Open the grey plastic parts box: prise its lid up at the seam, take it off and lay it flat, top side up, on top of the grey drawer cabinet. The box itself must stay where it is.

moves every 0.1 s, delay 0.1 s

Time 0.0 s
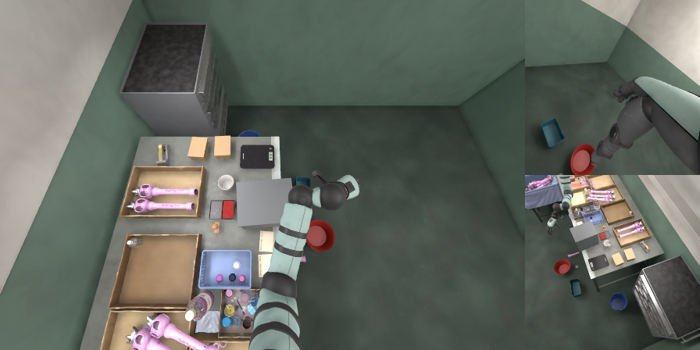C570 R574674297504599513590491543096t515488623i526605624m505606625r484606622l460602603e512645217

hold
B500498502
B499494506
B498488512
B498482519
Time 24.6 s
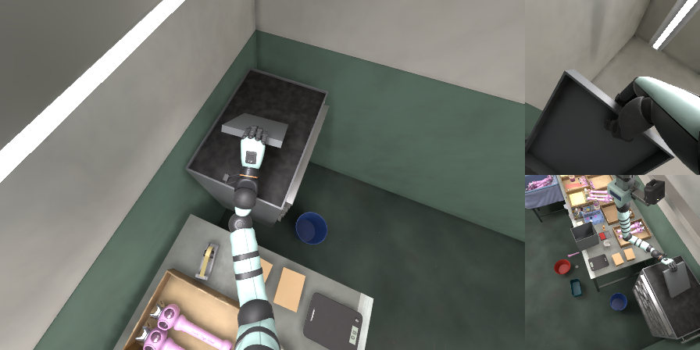C570 R495638337522531593501405532000t516537622i521551624m505549624r489549621l471553609e497651199

R501512503499501500500
R501513502498500500500
R500515501497500500500t500517494i499484492m500490493r500499500
R499516498497500501500t500506499i500495498m500496498
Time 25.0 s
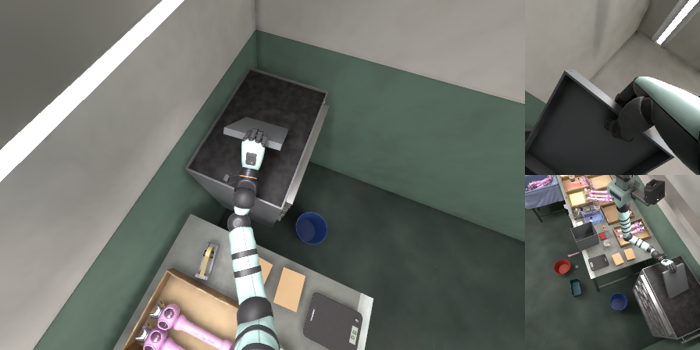C570 R495644337523534591501406535000t516537622i521551624m505549624r489549622l471553609e497651200

R498515494496501502500t500499500i500501500m500501500r500501500
R498516489495501503500l500501500
R496516486495501504500t500501499i500499499m500499499r500500499
R497518485494501504500i500499500m500499500
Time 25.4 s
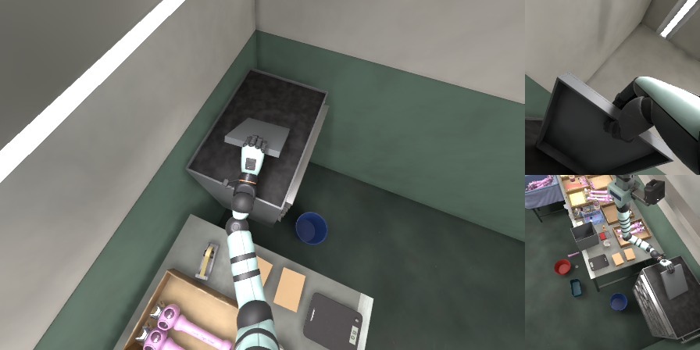C570 R494652333522541588506409541003t515534623i521552624m505551625r489550621l471554609e497652196

R497519487494501504500t500500499i500502500m500501500r500502500l499503500
R498522489494501503500t500497500i501507500m500507500r499508501l499506500
R498524491493501503500t500499500m500506499r499506500
R498526493493501503500t500497501i501510500m500510499r499507500l498507500
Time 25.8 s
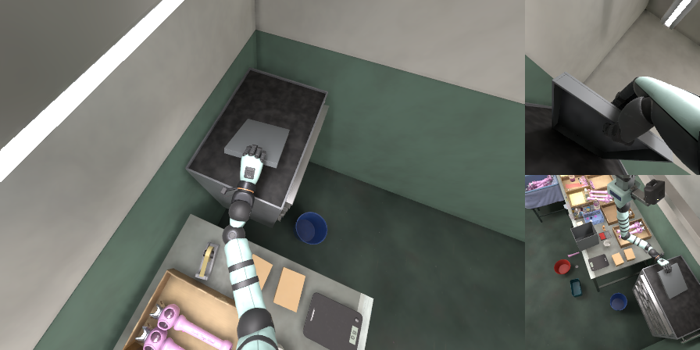C570 R493663328521551583512414550015t515529623i522559624m505559625r488558622l469560609e497653192

R498527495493500502500t500497501i501508500m500509499r499508499
R499525495494500502500t500494501i501510500m500511499r499510500l499507500
R499521496494500502500t500494500i500503500m500505500r499508499
R499517498495500502500t500492500i500503501m500504501r499508500l499506500
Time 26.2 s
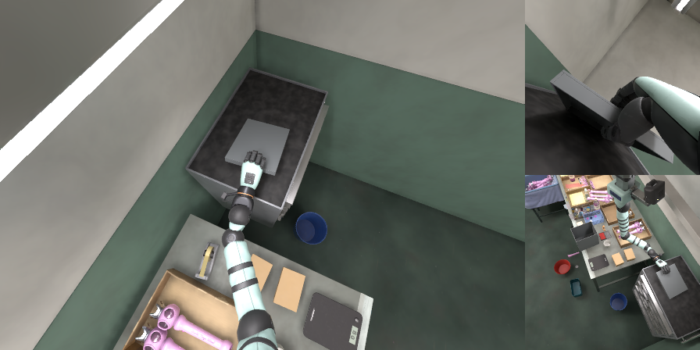C570 R492673326520558579514418556032t515522624i522569624m505569624r487568622l468567609e497653192

R499514499496500501500t500492500i500502501m500502501r500504500l499505500
R500510499496500501500t500490500i501506501m500505501r500505500l498507500
R500508499t500489499i501509500m500508500r499507500l498508500
R500505500498500500500t500491499l499507500
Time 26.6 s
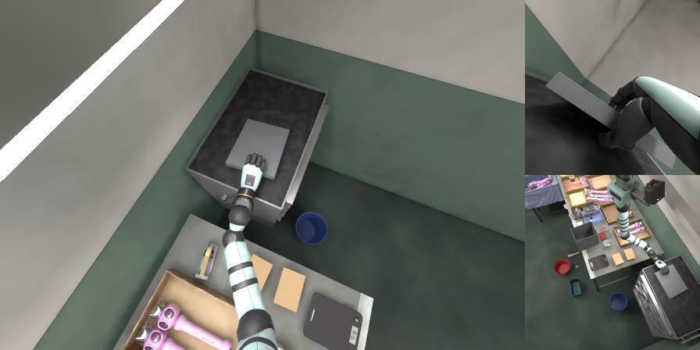C570 R492678325519562576515422560050t515510624i523575626m505574625r487575621l466575609e497653192

Ri500504500
hold
Rt501501500
Rt500503501
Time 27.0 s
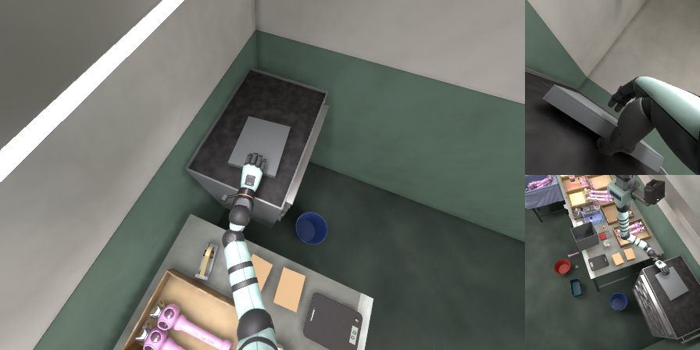C570 R492679325519563576515422561058t515505623i523579626m505578625r486578621l465579609e497653192

Rt500504501
Rt500501501i500501500m500501500r500502500l500502500
R500500498499500500500t500507500i500497499m500499500r500498500l500498500
R499500495497500501500t501514500i499493499m500497500r501494500l501494500
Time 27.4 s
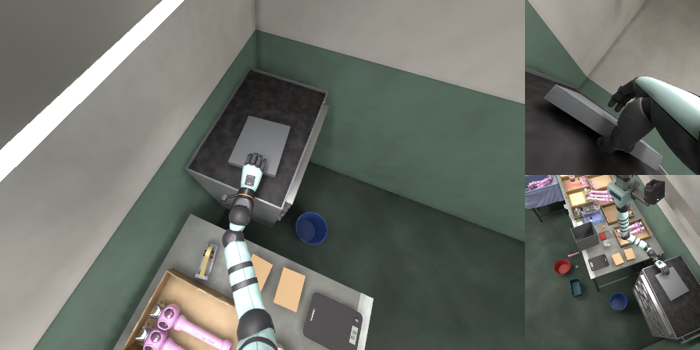C570 R492679325519563575515423561056t515507624i523578625m505578625r486579621l465579609e497653192

R498500492496500501500t500506500i500503500m500503500r500503500l499503500
R498499492496500501500t500504500i500504500m500502500r500504500l499504500
R498498492495500501500t499497500i501508500m500506500r499508500l499507500
R498498491495500501500t499500500i500501500m500501500r500501500l500501500
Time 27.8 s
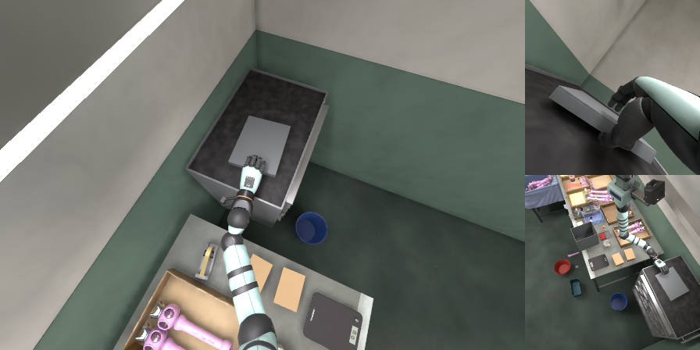C570 R491678321517569570517428567053t515514624i524581625m505581625r486582621l465582609e498653189

R497497490495500501500t500496500i500503500m500503500r500503500l499503500
R497496489494500502500t500498500i500500501m500501500r500501500l499503500
R497493490494500502500t500496500i500503500m500503500r500503500
R498491489493500501500t500499500i500500501m500501500r500501500l499503500
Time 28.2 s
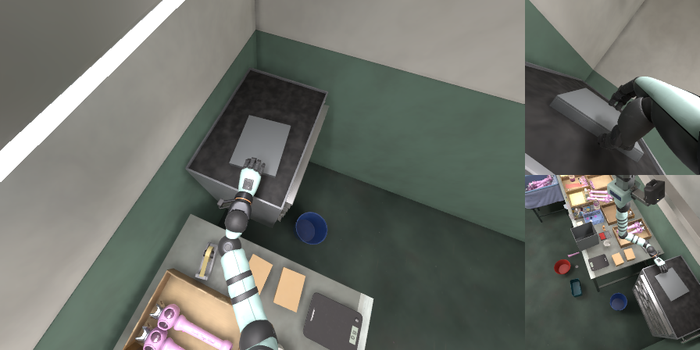C570 R490677316516575565518433572057t515511625i524582626m505583625r486583621l464585609e499653185

R497486489493500501500t500497500i500503500m500503500r500503500l500501500
R497481489492500502500t500498500i500501500m500501500r500501500l500502500
R497476488492500502500t500496500i500504499m500503500r500503500
R497471488492500502500t500498500i500501500r500501500l500502500
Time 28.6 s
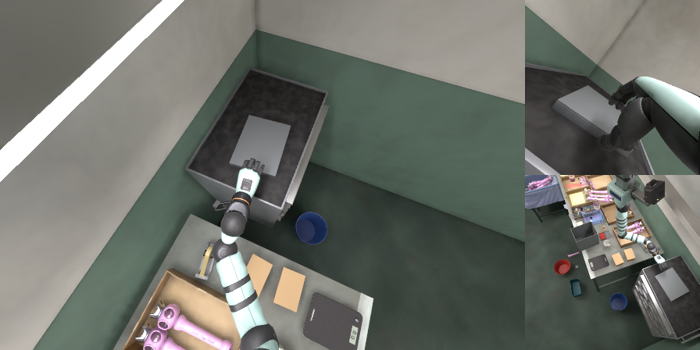C570 R489667310513583554520444580064t515507625i524586625m505586625r486586621l463588609e499653184

R497467488491500502500t500497500i500504500m500504500r500504500
R498464489490500502500t500494500i501506500m500506500r499506500l499504499
R497473491493500502500t500491500i501509500m500509500r499509500l499506498
R498488496t500490500i501509500m500509500r499509500l499507497
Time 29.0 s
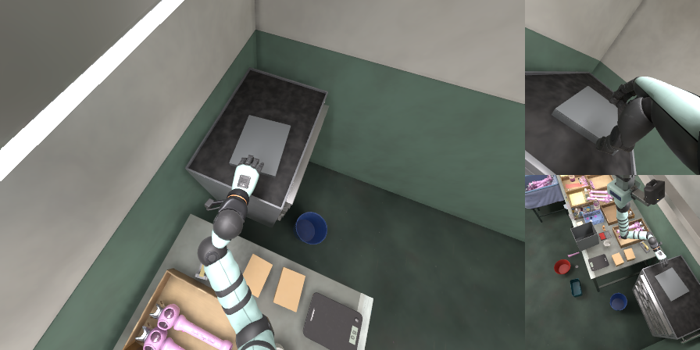C570 R487655305510589545522454586080t515500625i525594626m505594625r485594622l462593607e496653191

hold
hold
hold
R500500500499500500500
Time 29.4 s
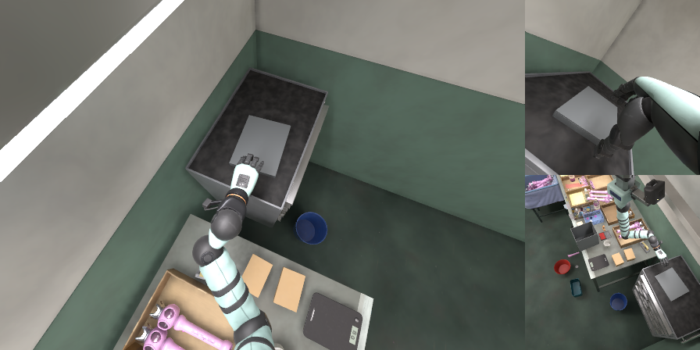C570 R487655305511589545522454586088t514495625i525598626m505598625r485598622l462594607e495652192

hold
hold
hold
hold
